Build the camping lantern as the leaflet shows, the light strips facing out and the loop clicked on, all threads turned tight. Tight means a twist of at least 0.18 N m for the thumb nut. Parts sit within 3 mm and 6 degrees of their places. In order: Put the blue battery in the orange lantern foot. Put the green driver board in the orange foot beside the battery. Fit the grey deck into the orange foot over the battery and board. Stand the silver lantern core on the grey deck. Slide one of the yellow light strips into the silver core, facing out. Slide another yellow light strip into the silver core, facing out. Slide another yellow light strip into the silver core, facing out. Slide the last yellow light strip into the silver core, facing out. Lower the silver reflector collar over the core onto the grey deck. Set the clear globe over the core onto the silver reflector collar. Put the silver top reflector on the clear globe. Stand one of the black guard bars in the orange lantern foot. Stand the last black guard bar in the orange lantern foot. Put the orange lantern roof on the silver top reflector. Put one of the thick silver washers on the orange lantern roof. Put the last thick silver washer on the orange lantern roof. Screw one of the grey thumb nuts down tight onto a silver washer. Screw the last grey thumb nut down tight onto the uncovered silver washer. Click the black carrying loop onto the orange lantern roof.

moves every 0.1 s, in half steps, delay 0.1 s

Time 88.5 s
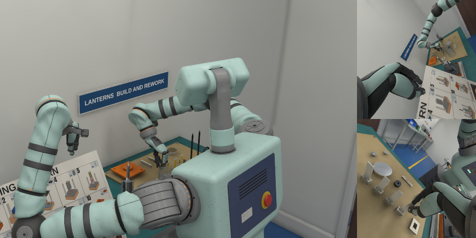C523 R496720664499600500574500432000t513532605i514548605m505537562e544651666 L436656565501599517495517402009t513471605i518450605m504450606e424680500

Rt500504500i500496500
Rt500502499i500498499
Rt500505498i501495498m500500499
Rt500507497i501494497m500500497
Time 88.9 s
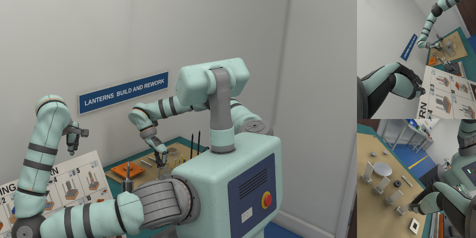C523 R496719664499600500574500432000t513534605i514546605m505537562e544651666 L436656565501599517495517402009t513471605i518450605m504450606e424680500

Ri501494498
Rm500500497
Rt501506498i501494498m500500497
hold
hold
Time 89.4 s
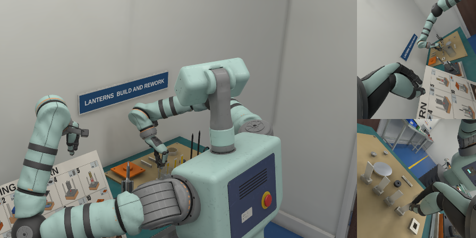C523 R496720664499600500574500432000t513535604i514546605m505537558e544651666 L436656565501599517495517402009t513471605i518450605m504450606e424680500

R503480499m500500497
R503464499
R502454496500490500500
R501446492500478500500
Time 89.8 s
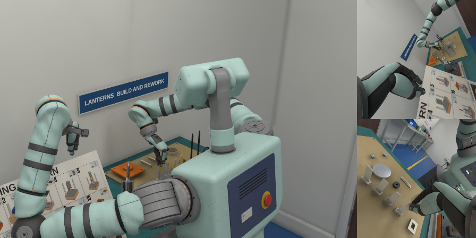C523 R496715664499600500574500433000t513535604i514546605m505537555e545647666 L436656565501599517495517402009t513471605i518450605m504450606e424680500

R499440482501456498500
R492436473501434498500
R490436463501426498500
R488440458501424498500
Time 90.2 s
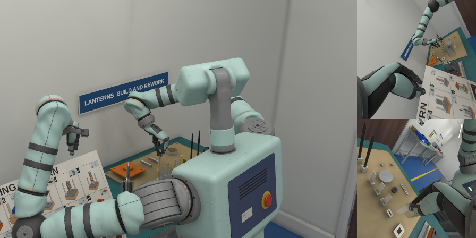C523 R495702660500600500594500467000t513535604i514546605m505537555e540635661 L436656565501599517495517402009t513471605i518450605m504450606e424680500

R484446456502424496500
R483450453502424496500
R482454451499424497500
R479458452501426498500
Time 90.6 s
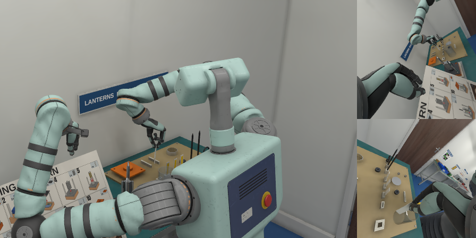C523 R491690650501600501597498525000t513535604i514546605m505537555e534621652 L436656565501599517495517402009t513471605i518450605m504450606e424680500

R479462452501426498500
R478466449500424500500e493466471
R476470450500424500500e493474475
R474472449502426501500
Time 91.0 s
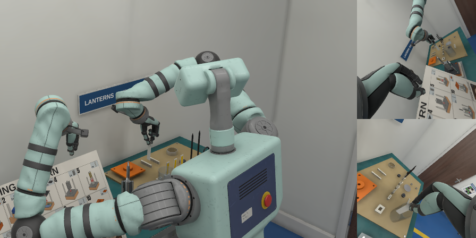C523 R485683639501600503567497574000t513535604i514546605m505537555e533613645 L436656565501599517495517402009t513471605i518450605m504450606e424680500

R474476449502426501500
R471480451502424501500
R470486452500424500500
R472492453500426500500
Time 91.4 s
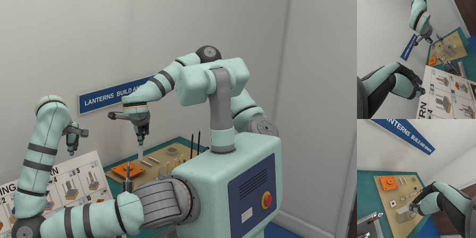C523 R478679628499600505515495599000t513535604i514546605m505537555e533608641 L436656565501598517495517402009t513471605i518450605m504450606e424680500

R473498458501426503500
R474504460499424502500
R476512466499428502500
R479520473499436502500
